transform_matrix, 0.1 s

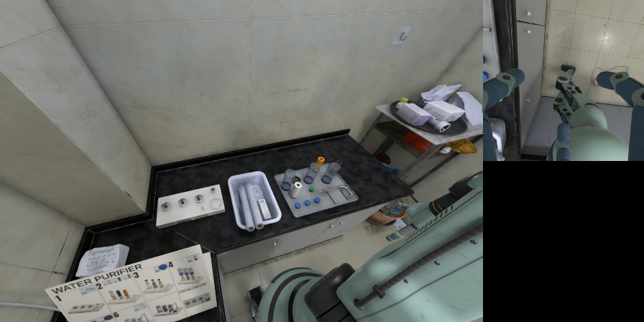R 85 -386 262, 1 -1 -100, -93 38 -1, 93, tips 0 -59 147, 45 26 147, -45 26 147. Base. Head -16 48. Camera 46 188 827, 65 -18 -74, -27 -96 0
matrix: -0.376 -0.926 0.008 0.085 -0.927 0.376 -0.007 -0.386 0.003 -0.010 -1.000 0.262; gripper: 0.093; thumb: 0.000 -0.059 0.147; index: 0.045 0.026 0.147; middle: -0.045 0.026 0.147
base: 0.000 0.000 0.000
head: -0.274 0.832

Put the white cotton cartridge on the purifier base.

matrix: -0.019 -1.000 0.010 0.114 -1.000 0.019 -0.003 -0.373 0.003 -0.010 -1.000 0.254; gripper: 0.074; thumb: 0.000 -0.051 0.147; index: 0.035 0.020 0.147; middle: -0.035 0.020 0.147
